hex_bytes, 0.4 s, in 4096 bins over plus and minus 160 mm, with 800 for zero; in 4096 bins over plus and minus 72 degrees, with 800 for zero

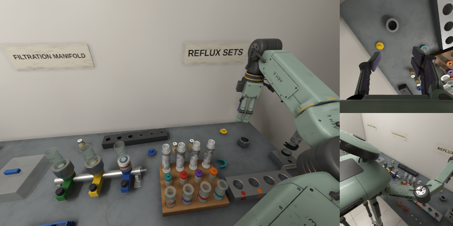R 307 311 467, 0 100 0, -30 0 -95, 72. Base. Camera 1353, 0 55 83, 100 0 0

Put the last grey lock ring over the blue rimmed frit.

8CA7D395E8007FD65066E800800800
